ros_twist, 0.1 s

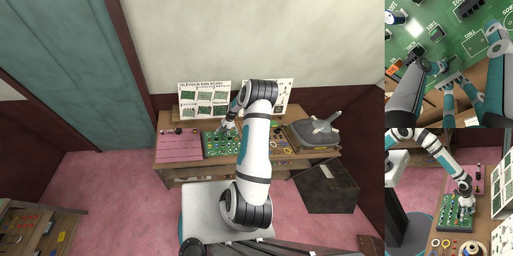R 606 -130 70, 0 0 -100, 100 -4 0, 14, tips 0 -18 146, 89 -29 145, 6 11 146, -9 12 145, -89 -29 145. Base. Camera 18 180 909, 61 -5 -79, -8 -100 0

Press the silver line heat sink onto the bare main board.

twist: {linear: {x: -0.001, y: 0.007, z: -0.018}, angular: {x: 0.00, y: 0.00, z: 0.00}}
gripper: {position: 0.000}
thumb: {thumb_x: 0.000, thumb_y: 0.000, thumb_z: 0.000}
index: {index_x: 0.000, index_y: 0.000, index_z: 0.000}
middle: {middle_x: 0.000, middle_y: 0.000, middle_z: 0.000}
ring: {ring_x: 0.000, ring_y: 0.000, ring_z: 0.000}
little: {little_x: 0.000, little_y: 0.000, little_z: 0.000}
cmd_vel: {linear: {x: 0.000, y: 0.000}, angular: {z: 0.00}}
